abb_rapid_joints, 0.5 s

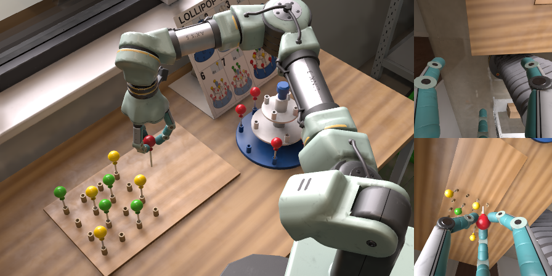R joints 114 64 -112 104 -113 104 37, 460 -386 978, 0 0 -100, -85 53 0, 20, tips 0 -18 146, 16 9 146, -16 10 146. L joints 115 41 -89 113 -108 122 -58, 414 180 1103, 0 0 -100, 0 -100 0, 142, tips 0 82 147, 71 -41 147, -71 -41 147. Torso joints 338. Base. Camera 87 348 1887, 21 -64 -74, -95 -31 0
T_ROB_R: MoveAbsJ [113.6,63.5,-112.3,103.5,-113.4,104.5,37.1], vmax, fine, tool0;
T_ROB_R: g_MoveTo 20.4;
T_ROB_R: Set_thumb [0.0,-17.5,145.9];
T_ROB_R: Set_index [16.3,9.0,145.8];
T_ROB_R: Set_middle [-15.8,9.5,145.9];
T_ROB_L: MoveAbsJ [115.1,41.4,-89.0,112.9,-107.7,122.0,-58.5], vmax, fine, tool0;
T_ROB_L: g_MoveTo 142.1;
T_ROB_L: Set_thumb [0.0,82.0,146.6];
T_ROB_L: Set_index [71.1,-41.0,146.5];
T_ROB_L: Set_middle [-71.1,-41.0,146.5];
Set_torso [338.2];
Set_base [0.0,0.0,0.0];

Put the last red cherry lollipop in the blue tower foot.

T_ROB_R: MoveAbsJ [120.9,78.8,-118.3,108.6,-119.2,109.3,0.8], vmax, fine, tool0;
T_ROB_R: g_MoveTo 5.7;
T_ROB_R: Set_thumb [0.0,-10.4,142.9];
T_ROB_R: Set_index [6.1,3.8,140.2];
T_ROB_R: Set_middle [-6.0,3.8,140.4];
T_ROB_L: MoveAbsJ [115.1,41.3,-89.1,112.9,-107.8,122.0,-58.5], vmax, fine, tool0;
Set_base [0.1,0.0,0.0];
